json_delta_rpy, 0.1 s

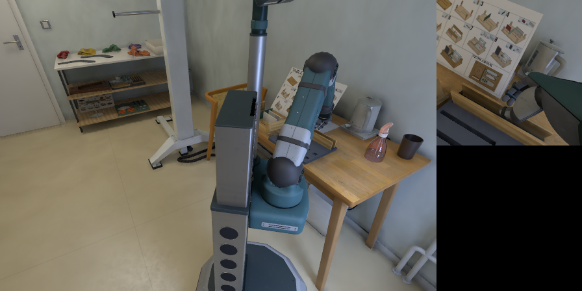R 273 582 830, -24 27 -93, 75 66 0, 12, tips 15 33 124, 24 60 125, 7 60 125. Base. Camera -33 -621 1475, -16 82 -56, 98 18 -2

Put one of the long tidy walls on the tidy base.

{"arm": {"position": {"x": -0.2, "y": -0.3, "z": -6.4}}}
